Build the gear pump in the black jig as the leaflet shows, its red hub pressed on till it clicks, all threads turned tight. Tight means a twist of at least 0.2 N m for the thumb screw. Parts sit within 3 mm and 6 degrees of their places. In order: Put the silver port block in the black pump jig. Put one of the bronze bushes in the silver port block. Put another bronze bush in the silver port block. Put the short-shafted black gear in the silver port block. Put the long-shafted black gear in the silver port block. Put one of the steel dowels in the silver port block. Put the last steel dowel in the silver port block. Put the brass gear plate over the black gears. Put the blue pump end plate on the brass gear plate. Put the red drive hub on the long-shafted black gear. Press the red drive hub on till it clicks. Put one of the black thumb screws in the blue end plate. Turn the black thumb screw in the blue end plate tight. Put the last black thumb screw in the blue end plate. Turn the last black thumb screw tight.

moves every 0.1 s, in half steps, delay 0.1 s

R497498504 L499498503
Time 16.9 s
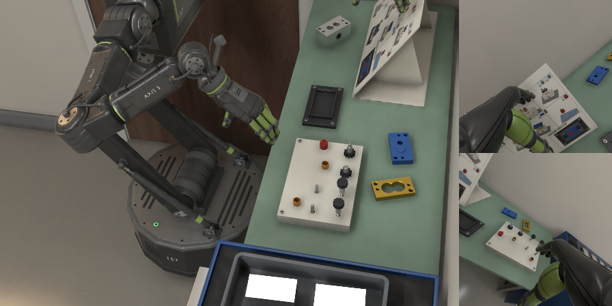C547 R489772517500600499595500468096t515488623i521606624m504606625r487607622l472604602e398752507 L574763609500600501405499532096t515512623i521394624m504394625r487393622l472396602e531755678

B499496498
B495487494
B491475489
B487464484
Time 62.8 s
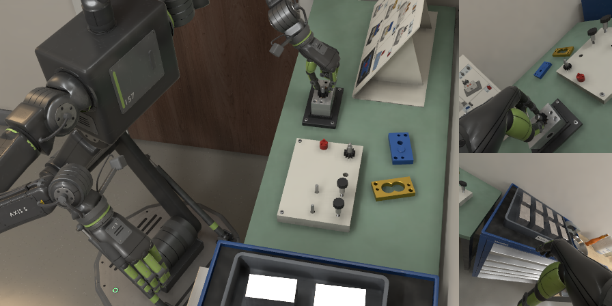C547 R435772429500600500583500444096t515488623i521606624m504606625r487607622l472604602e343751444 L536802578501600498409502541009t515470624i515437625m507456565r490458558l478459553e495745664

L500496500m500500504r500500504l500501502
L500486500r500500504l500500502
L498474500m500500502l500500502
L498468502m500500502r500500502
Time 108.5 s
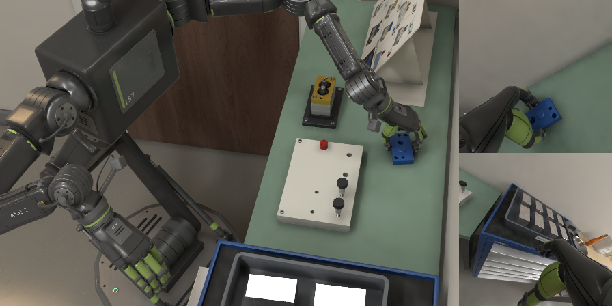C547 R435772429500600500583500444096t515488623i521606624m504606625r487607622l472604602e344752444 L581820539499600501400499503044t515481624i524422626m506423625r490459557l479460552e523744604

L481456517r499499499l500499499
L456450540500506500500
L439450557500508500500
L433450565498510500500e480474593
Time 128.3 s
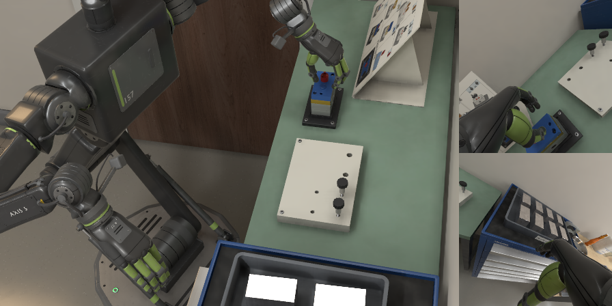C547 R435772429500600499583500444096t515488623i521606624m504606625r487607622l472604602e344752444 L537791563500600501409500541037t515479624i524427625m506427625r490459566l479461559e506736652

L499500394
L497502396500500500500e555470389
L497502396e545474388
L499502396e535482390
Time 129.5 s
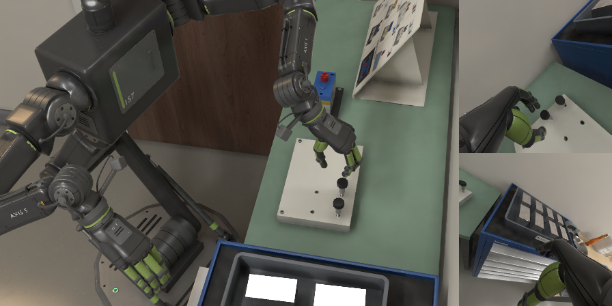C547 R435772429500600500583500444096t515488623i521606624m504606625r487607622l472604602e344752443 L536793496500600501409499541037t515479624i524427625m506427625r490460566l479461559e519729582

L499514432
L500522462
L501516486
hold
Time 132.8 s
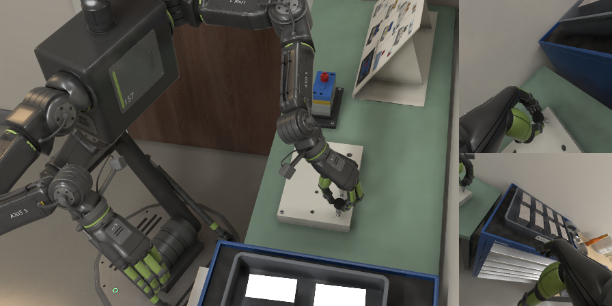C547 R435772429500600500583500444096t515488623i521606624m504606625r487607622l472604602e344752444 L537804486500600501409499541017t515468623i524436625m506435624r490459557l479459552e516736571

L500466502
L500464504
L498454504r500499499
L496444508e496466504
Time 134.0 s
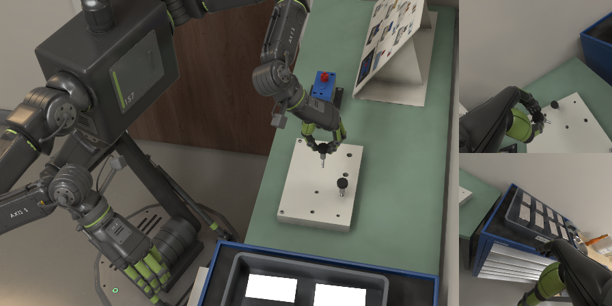C547 R435772429500600500583500444096t515488623i521606624m504606625r487607622l472604602e344752444 L528783514500600500400500501018t515468624i523436625m506435624r490458556l478458551e519720590

L487490607500454500500
L493490608502454500500e496478554
L503490606502452502500e489464557
L511490606502450502500e485460557
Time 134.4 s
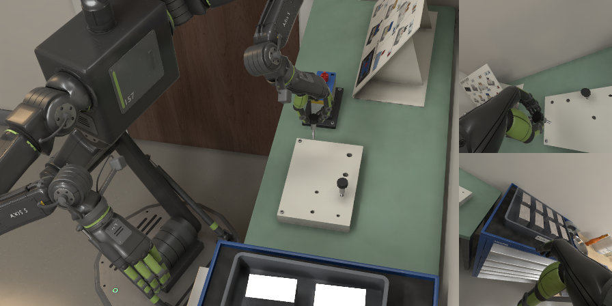C547 R435772429500600500583500444096t515488623i521606624m504606625r487607622l472604602e344752444 L526781537500600500405500468018t515468624i523436625m506435624r490458556l478458551e518716603

L517490605502450502500e487476563
L523488603500450500500e491496566
L527490601500452500500e487496565
L526492595502456500500e483490559
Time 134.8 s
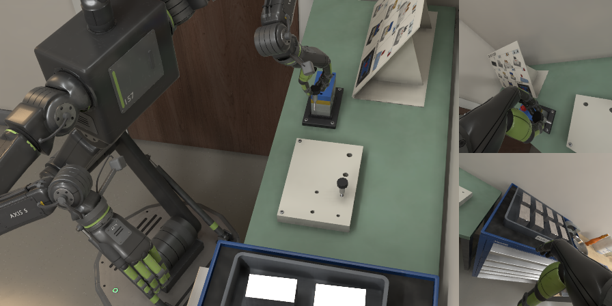C547 R435772429500600500583500444096t515488623i521606624m504606625r487607622l472604602e344752443 L530779558500600500423500436018t515468624i523436625m506435624r490458556l478458551e516713618

L517506571502466500500e490500541
L510518544502478500500
L505516520
L500504506500498500500
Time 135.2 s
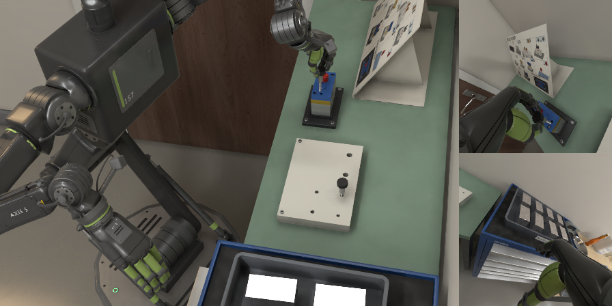C547 R435772429500600500583500444096t515488623i521606624m504606625r487607622l472604602e344752444 L534781571500600501439500421018t515468624i523436625m506435624r490458556l478458551e515714624

L498498500
hold
hold
hold
L500500502500500498500
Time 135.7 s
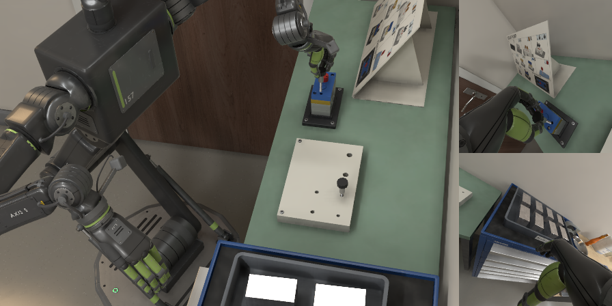C547 R435772429500600500583500444096t515488623i521606624m504606625r487607622l472604602e344752444 L534781571500600500439500421018t515468624i523436625m506435624r490458556l478458551e515714624

L500502502500500496500
L498506502
L498508502
L498510502
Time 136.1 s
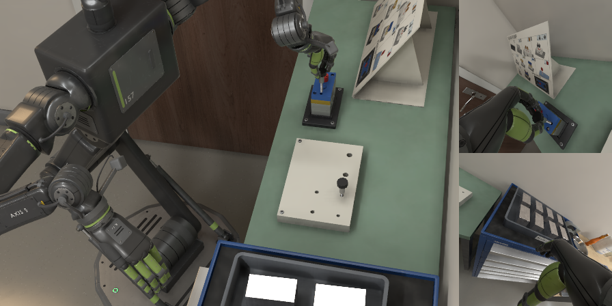C547 R435772429500600500583500444096t515488623i521606624m504606625r487607622l472604602e344752444 L534782571501600500439501421018t515468624i523436625m506435624r490458556l478458551e515715624

L498510504
L500506504
hold
Lt500483494r500499500
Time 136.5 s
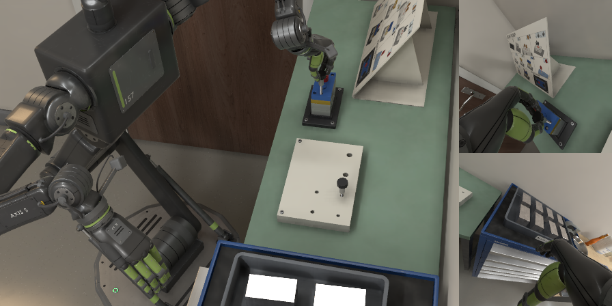C547 R435772429500600500583500444096t515488623i521606624m504606625r487607622l472604602e344752444 L534784571501600501439501421018t515468624i523436625m506435624r490458556l478458551e515715624

hold
L498500502
L498508502
L498518502
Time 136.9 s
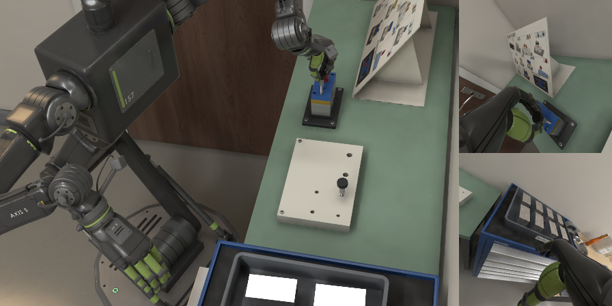C547 R435772429500600500583500444096t515488623i521606624m504606625r487607622l472604602e344752444 L534784571501600500439501421017t514468623i523436625m506435625r490457556l478458551e515716624

L500524502
L500524502
L498518502
L498514502
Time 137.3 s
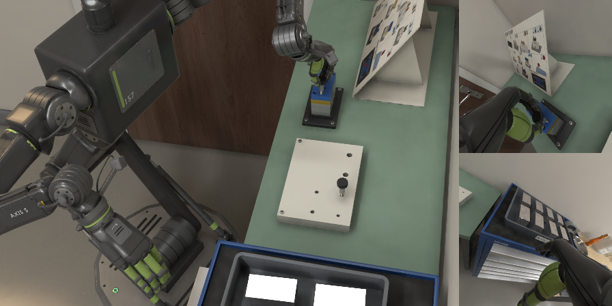C547 R435772429500600500583500444096t515488623i521606624m504606625r487607622l472604602e344752444 L534789571501600501439501421017t514468623i523436625m506435625r490457556l478458551e516718623

hold
hold
L498500502500526500500t502478492i499511496m500510497
L498502502500556500500t504467484i498518493m500516493e488502541
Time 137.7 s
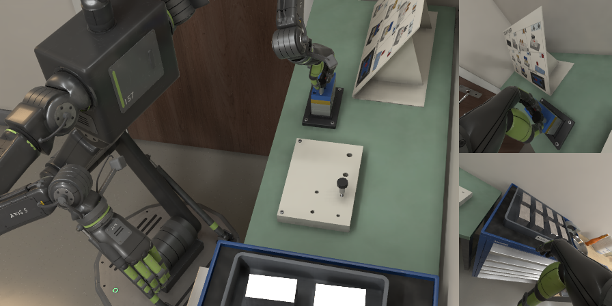C547 R435772429500600500583500444096t515488623i521606624m504606625r487607622l472604602e344752444 L534791571502600501437501422017t514468623i523436625m506435624r490457556l478458551e516718624

L498502504500586500500t504465483i498519493m500517493
L498502504500608500500t505464482i497520492m499519492e467554612
L500502504500614500500
L500502504500610500500
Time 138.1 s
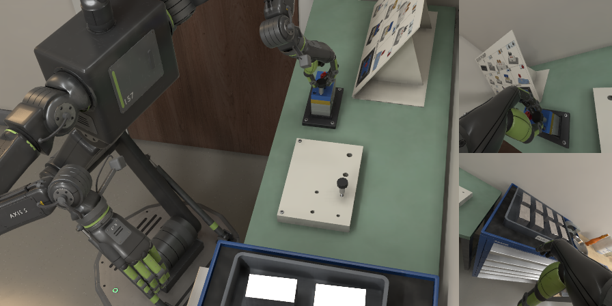C547 R435772429500600500583500444096t515488623i521606624m504606625r487607622l472604602e344752443 L534791571501600500402500478016t514467623i525437625m506435625r490457556l478458551e510727644

L500502504500604500500
L500502504500596500500t505465483i496518493m500517492
L502502504500592500500t505467485m500517493
L502502502498588500500
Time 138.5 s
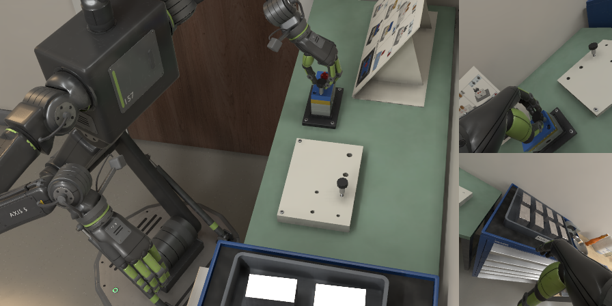C547 R435772429500600500583500444096t515488623i521606624m504606625r487607622l472604602e344752443 L533791572499600500414499550016t515468623i523437625m506436625r490457556l478458551e498739661

L502502502498584500500t504468485i498517493m499516493
L502502502498582500500
L502502502498582500500t503469486i498517494m499515494
L502502502498582498500
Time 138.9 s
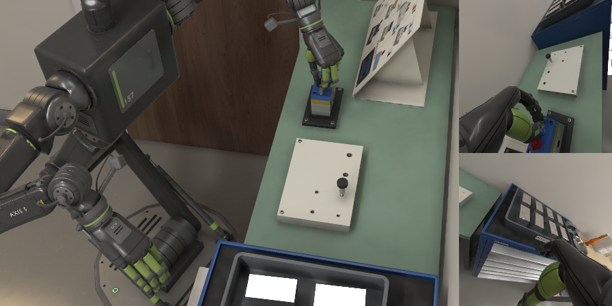C547 R435772429500600500583500444096t515488623i521606624m504606625r487607622l472604602e344752443 L534791572499600500459499591016t516468623i524437625m506436625r490457556l478458551e496741663

L502502500500586498500
L502502500500590500500
L502502498500594500500
L502502498500604500500
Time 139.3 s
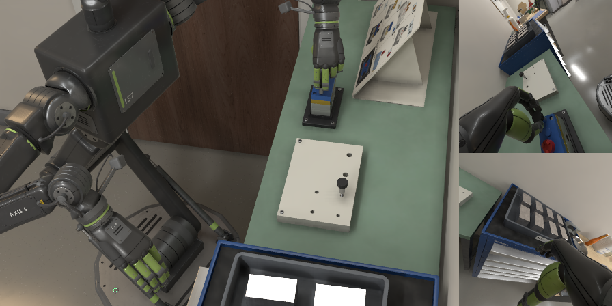C547 R435772429500600499583500444096t515488623i521606624m504606625r487607622l472604602e344752443 L534791572499600500522500598016t516468623i524437625m505436625r490457556l478458551e503737655

L502502498500614500500t502470487i497516494
L502502496500620500500e562480401
L500502496500620500500
L500502496502620500500e544486400
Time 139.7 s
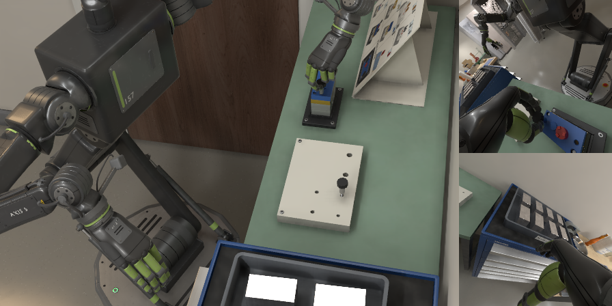C547 R435772429500600499583500444096t515488623i521606624m504606625r487607622l472604602e344752443 L534791572499600501592500539016t516468624i523437625m505437625r490457556l478458551e515733636

L500502494502618500500
L498504494502612500500e522488421
L498504496500604500500t500475490i499514495m500511495
L498502496500584500500t499490497i500505498m500504498
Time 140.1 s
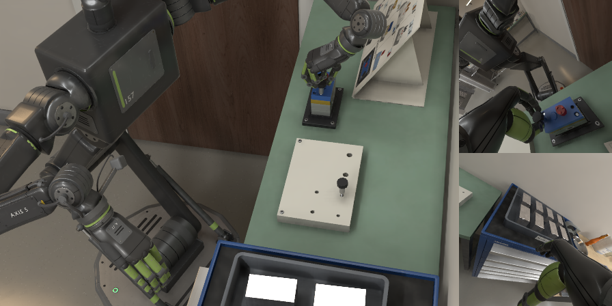C547 R435772429500600499583500444096t515488623i521606624m504606625r487607622l472604602e344752443 L535791572500600501594501467016t517468624i523436625m505437625r490457556l478458551e520731620

L498502496500560500500t499501500i500499500m500499500e505492472
L498502498500532500500t499503500i499497500m500497500
L498502500500512500500t499505500i499496500m500496500
L498502500t499504500m500496500
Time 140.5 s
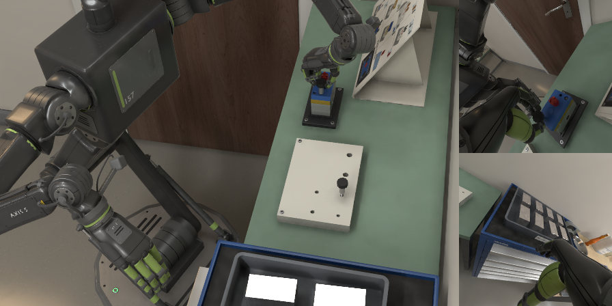C547 R435772429500600500583500444096t515488623i521606624m504606625r487607622l472604602e344752443 L535791571500600501576501435022t517470624i523433625m505434625r490457556l478458551e521730616

Lm500499500
hold
hold
L498492506500476500500
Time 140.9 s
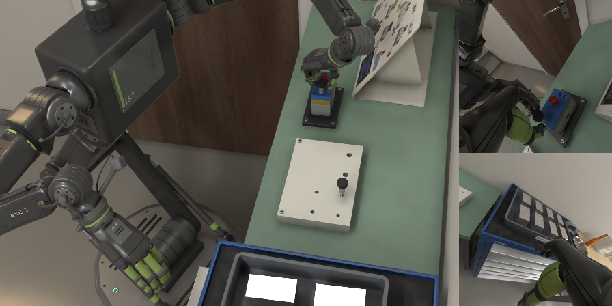C547 R435772429500600500583500444096t515488623i521606624m504606625r487607622l472604602e344752443 L534792571500600501576501435027t517473624i523430625m505432625r490457556l478458551e521730616

L498488510498448500500t499502500i500501500m500499500r500502503l500501501
L500490510498420500500m501499500r500503504l501503503
L500494506498400500500t499502501m501499501r500502507l501502505e486504553
L500496504498392500500m501499501l500501503
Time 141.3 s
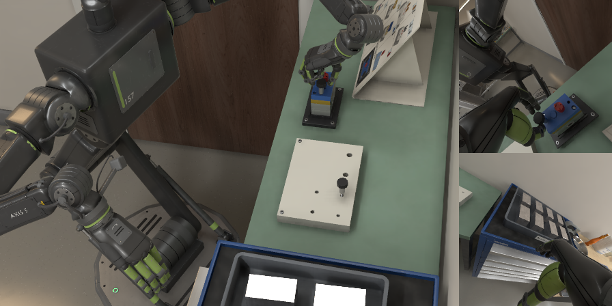C547 R435772429500600500583500444096t515488623i521606624m504606625r487607622l472604602e344752443 L535790572500600501599500485029t516475624i523431625m506431625r490460561l479461555e519731625

L498496502500390500500i501500500r500500504l500500502
L498496502500388500500l500500502e464510586
L498496502498388500500r500500502l501501502
L498498502498388500500l501500502
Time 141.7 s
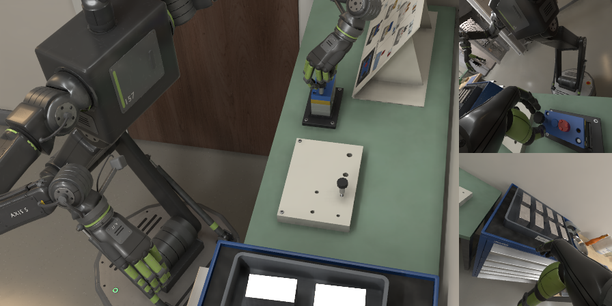C547 R435772429500600500583500444096t515488623i521606624m504606625r487607622l472604602e344752444 L535790572500600502578499563030t516476625i524431625m506431626r490460565l479461558e512733643

L498500502498390498500
L496498500498394498500l500500501
L496496500498400498500l500500501
L496498500498406498500
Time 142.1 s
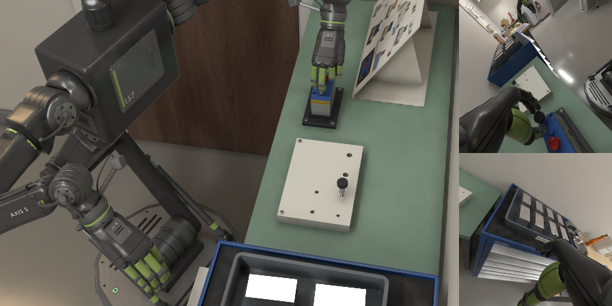C547 R435772429500600500583500444096t515488623i521606624m504606625r487607622l472604602e344752443 L534790572500600501510499600030t516476625i524431625m506431626r490460566l479461559e501739659

L496498498498412500500
L498498498498416500500
L498498500500418500500
L498498498500418500500
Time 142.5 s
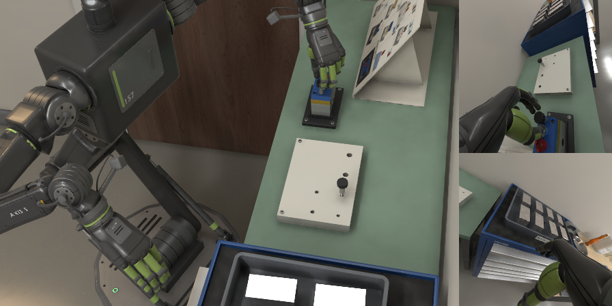C547 R435772429500600500583500444096t515488623i521606624m504606625r487607622l472604602e344752443 L534790572499600501449499586030t516476625i524431625m506431626r490460566l479461559e495742663

Re500500498 L498498498498416500500e517482485
L500498498498412500500
L500498500500410498500
L500500500500404500500
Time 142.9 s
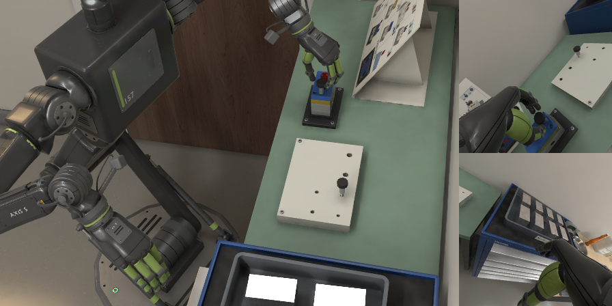C547 R435772429500600499583500444096t515488623i521606624m504606625r487607622l472604602e344752443 L534790572500600500407500538030t516476625i524431625m506431626r490460566l479461559e501737658

L500498500500396500500
L500500500500392500500
L500502498500390500500t499497500i500501501m500503500e557460389
L498502500500390502500t499494500i500504501m500505500
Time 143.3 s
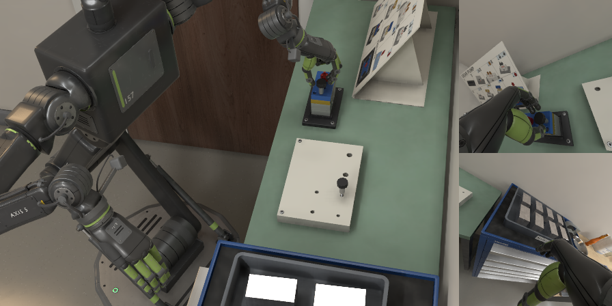C547 R435772429500600499583500444096t515488623i521606624m504606625r487607622l472604602e344752443 L534790572501600499408500461029t515475625i524431625m506431626r490460566l479461559e514729638

L498500500502394502500i500505500m500506500e532468406
L498502502502416502500t500495500i500507500m500506500e517464425
L498502502500442502500t501490497i499506498m500505498e506468452
L496502502500468502500t503475491i498512496m499512494r500500497l500499498
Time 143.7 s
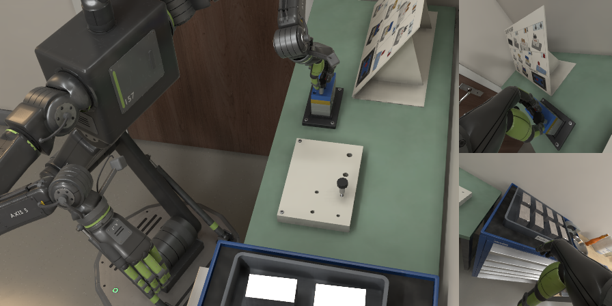C547 R435772429500600500583500444096t515488623i521606624m504606625r487607622l472604602e344752443 L534790572501600500448501414019t514471625i524437626m506436626r490460566l479461559e518722622

L498500502500488502500t505470487i497514494m499515492l501500497
L498500502t504477491i498511496m499512494r500500497l501500497
Lt504475490i498513495m500513494r500500497l501499498
Lm500512495r500500497l501500498
